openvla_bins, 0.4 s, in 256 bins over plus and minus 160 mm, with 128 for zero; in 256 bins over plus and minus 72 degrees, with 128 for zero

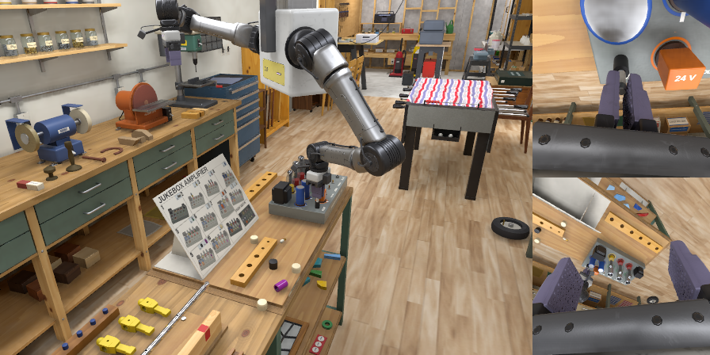R -341 -432 1438, 2 91 41, -36 -37 86, 94. L 201 63 1514, 3 91 41, 63 -33 70, 9. Base. Camera 808, -2 -91 -41

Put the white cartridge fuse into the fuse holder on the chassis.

128 128 128 128 128 128 255 128 139 133 128 128 128 0 128 128 128
